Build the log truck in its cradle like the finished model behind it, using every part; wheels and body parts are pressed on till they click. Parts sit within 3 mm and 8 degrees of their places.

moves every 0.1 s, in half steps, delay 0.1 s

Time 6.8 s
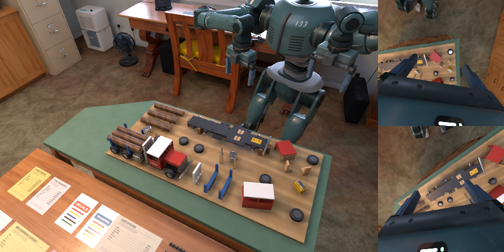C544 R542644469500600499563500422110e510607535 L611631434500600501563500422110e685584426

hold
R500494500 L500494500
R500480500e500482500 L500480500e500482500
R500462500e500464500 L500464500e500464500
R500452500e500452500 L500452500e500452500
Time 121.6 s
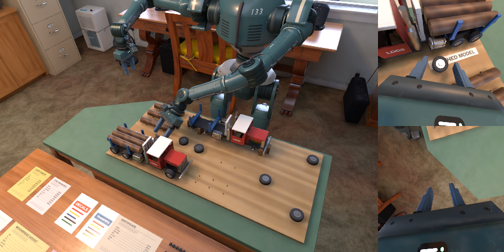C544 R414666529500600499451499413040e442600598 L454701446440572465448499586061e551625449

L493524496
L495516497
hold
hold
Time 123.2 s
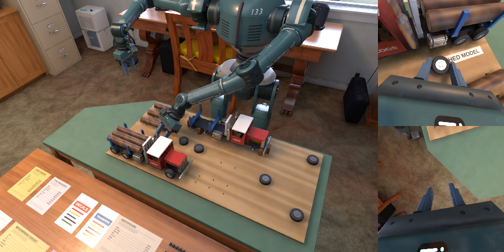C544 R414666529500600499451499413040e442600598 L452706445440572465448499586042e549628452

L498466500501508496500
L497448503505522487500
L498438510509538477500
L497434514510546474500
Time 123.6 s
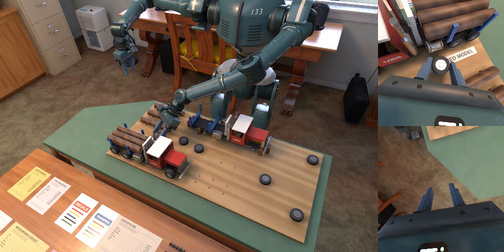C544 R414666529500600499451499413040e442600598 L452698445441576473458500591042e550623449

L498430520508550471500
L500426529507554469500
L506424538505556466500
L523430556500566461500
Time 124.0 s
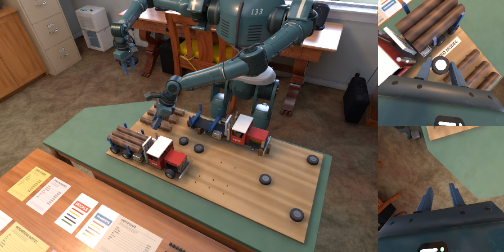C544 R414666529500600499451499413040e442600598 L451682449452588497493500600042e550612446

L544438571495576456500
L564460582487580454500
L578482583479582455500
L589498579473582457500
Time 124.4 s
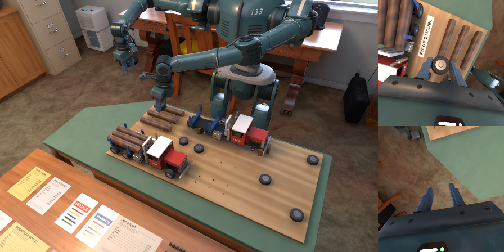C544 R414666529500600499451499413040e442600598 L461671464483598509545499589042e545605451

L597502570467582462500
L604502560460582467500
L608502550457582474500
L608516542453580480500e498466510
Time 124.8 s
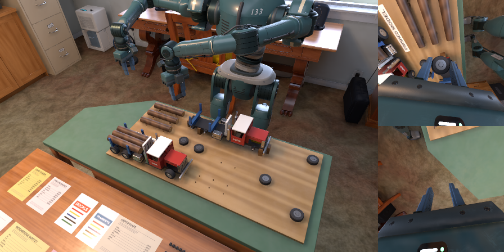C544 R414666529500600499451499413040e442600598 L481671479508599486587500549042e542597455

L606538531452578485500e497504503
L589568515452578494500e497550497
Re498506500 L565590502452578502500e499592494
L542604493455576509500e503606497
